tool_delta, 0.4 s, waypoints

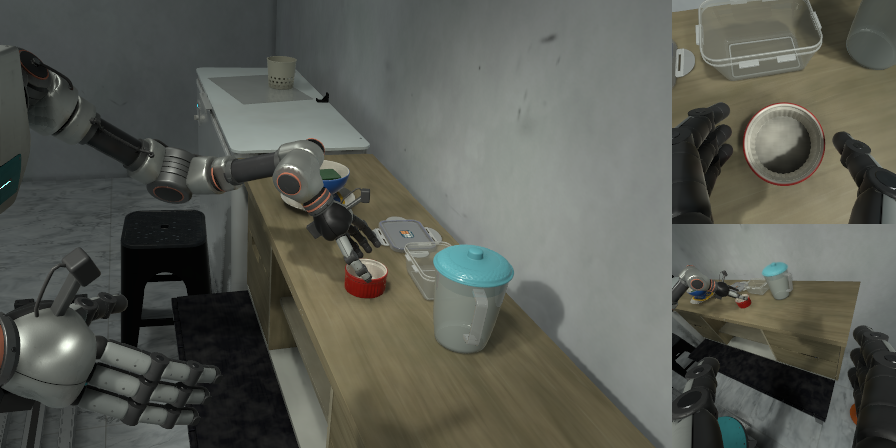R -150 388 513, 60 43 67, 69 15 -71, 126, tips 0 -75 145, 23 74 147, 0 74 147, -23 74 147. L 107 651 1191, 65 76 -4, -6 0 -100, 101, tips 0 59 146, 23 -60 147, 0 -60 147, -23 -60 147. Base. Camera 717, 3 43 90, 100 -7 0

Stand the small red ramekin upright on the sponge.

R500500500 L481500520500500500479t500490500i500513499m500513499r500513499 B500500500
